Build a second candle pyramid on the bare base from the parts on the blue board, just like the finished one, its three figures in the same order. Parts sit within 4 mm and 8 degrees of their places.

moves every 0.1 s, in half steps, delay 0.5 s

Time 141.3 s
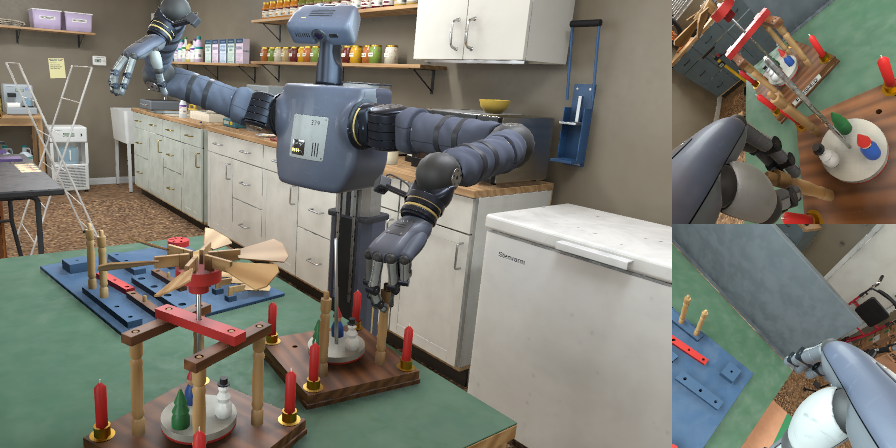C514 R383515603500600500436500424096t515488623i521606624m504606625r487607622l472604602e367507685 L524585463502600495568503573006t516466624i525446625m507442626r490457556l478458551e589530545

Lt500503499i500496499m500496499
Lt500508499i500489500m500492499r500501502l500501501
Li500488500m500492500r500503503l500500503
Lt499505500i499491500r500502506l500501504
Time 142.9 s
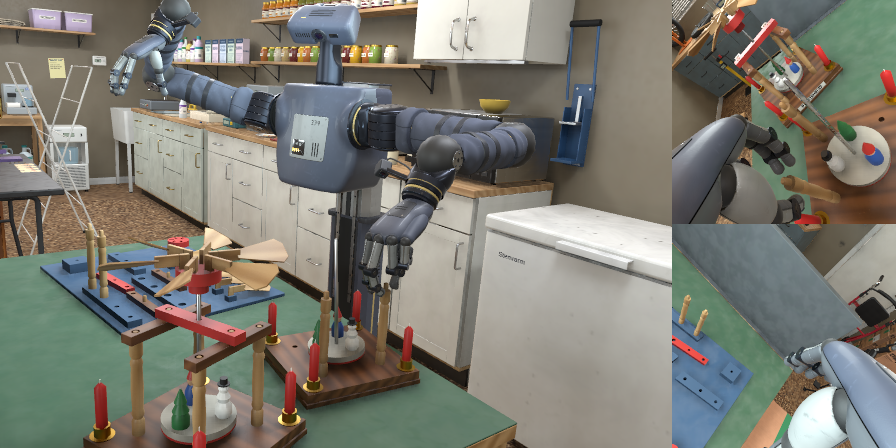C514 R383515603500600500436500424096t515488623i521606624m504606625r487607622l472604602e367507685 L524575464502600495568503573028t515475624i524431625m507432626r490460565l478461559e590529545

L407500524500550500500m500499500e452494465
L397522532502552500500m500499500e450498467
L393536541502550500500t500501500i500499500
L392536549502544500500
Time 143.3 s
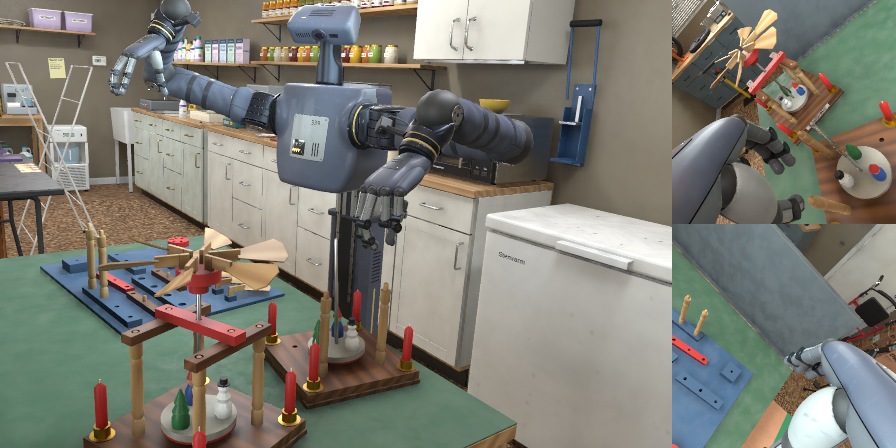C514 R383515603500600500436500424096t515488623i521606624m504606625r487607622l472604602e367507685 L518557466501600495576503565028t515475624i524431625m506432626r490460566l478461560e585528541

L394532556502536500500
L396522560502530500500
L395512562502526500500
Re500500500 L394500559500520500500e434494476
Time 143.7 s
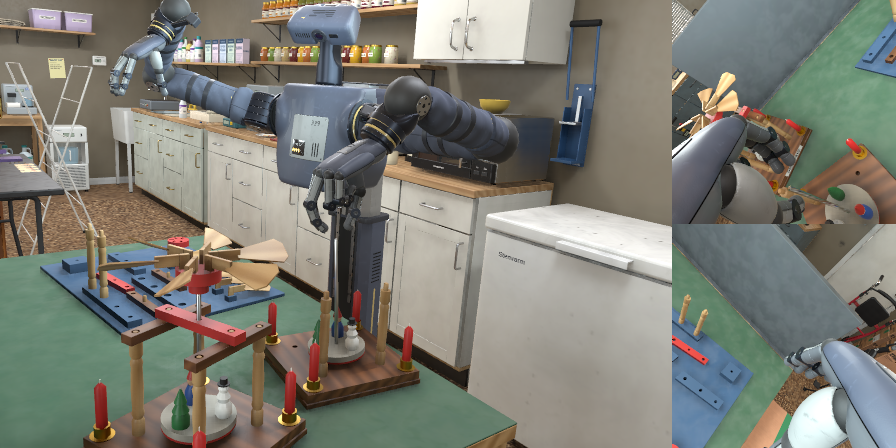C514 R383515603500600500436500424096t515488623i521606624m504606625r487607622l472604602e367507685 L497558472499600495595502532030t515476624i524431625m507430626r490460566l478461560e574527534

L391490553500514498500e427484479
L390476546502512500500
L389468542502508500500
L388466538500504500500
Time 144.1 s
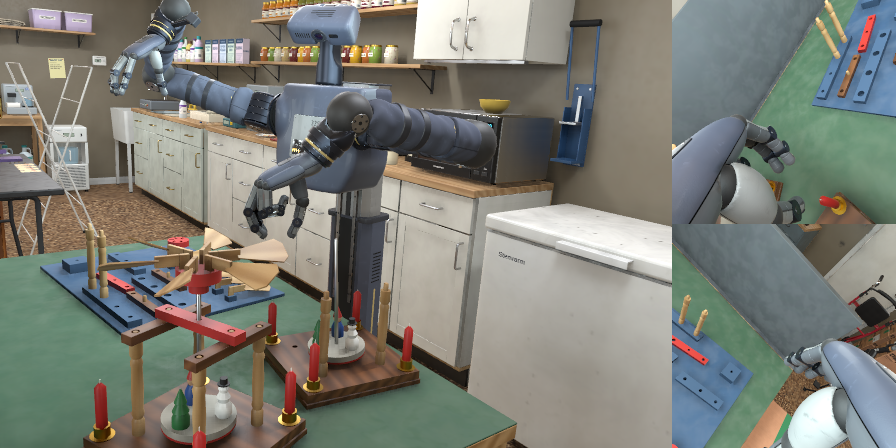C514 R383515603500600500436500424096t515488623i521606624m504606625r487607622l472604602e367507685 L473564485499600497600502506032t515477624i524430625m507430626r490460566l478461560e561529528

L386470537500504500500
L384478537500504500500e395478505
L384490539500504500500e393480512
L386502539500504500500e392492520
